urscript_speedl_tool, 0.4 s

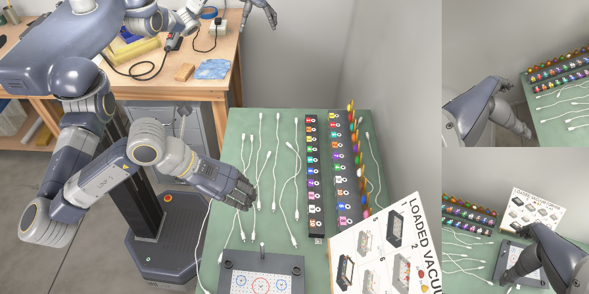R -54 621 429, 8 97 24, 94 1 -33, 96, tips 15 -12 123, 21 106 124, 4 106 125, -13 107 122, -28 104 102. L 66 623 1118, -1 97 -25, -100 -1 0, 96, tips 15 12 123, 21 -106 124, 4 -106 125, -13 -107 122, -28 -104 102. Base. Camera 1032, -8 74 66, 99 11 0

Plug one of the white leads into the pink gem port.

speedl(in_tool([-0.003, -0.008, -0.003, 0.00, 0.00, 0.00]), a=5) # right
rq_move(0) # right
set_thumb([0.000, 0.000, 0.000]) # right
set_index([0.000, 0.000, 0.000]) # right
set_middle([0.000, 0.000, 0.000]) # right
set_ring([0.000, 0.000, 0.000]) # right
set_little([0.000, 0.000, 0.000]) # right
speedl(in_tool([0.002, 0.008, -0.003, 0.01, 0.00, 0.00]), a=5) # left
rq_move(0) # left
set_thumb([0.000, 0.000, 0.000]) # left
set_index([0.000, 0.000, 0.000]) # left
set_middle([0.000, 0.000, 0.000]) # left
set_ring([0.000, 0.000, 0.000]) # left
set_little([0.000, 0.000, 0.000]) # left
set_base([0.061, 0.049, 0.060])
